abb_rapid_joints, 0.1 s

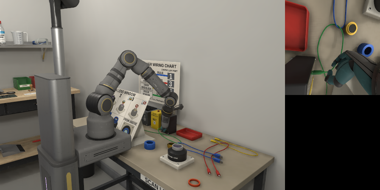R joints -8 35 -34 111 52 59 75, 460 -38 71, 45 73 -51, -48 -28 -83, 6, tips 15 26 91, 15 53 92, 5 36 65. Torso joints 595. Base. Camera -471 -930 531, 64 74 -21, 76 -65 0
MoveAbsJ [-8.5,34.7,-34.0,110.7,52.2,59.2,74.8], vmax, fine, tool0;
g_MoveTo 6.4;
Set_thumb [15.0,25.8,90.6];
Set_index [14.7,53.1,91.9];
Set_middle [5.1,36.4,64.9];
Set_torso [595.5];
Set_base [0.0,0.0,0.0];

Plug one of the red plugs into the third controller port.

MoveAbsJ [-11.3,33.3,-43.1,111.3,44.2,59.6,92.2], vmax, fine, tool0;
g_MoveTo 6.5;
Set_thumb [14.7,25.3,90.6];
Set_index [14.6,52.6,91.8];
Set_middle [5.0,36.4,62.9];
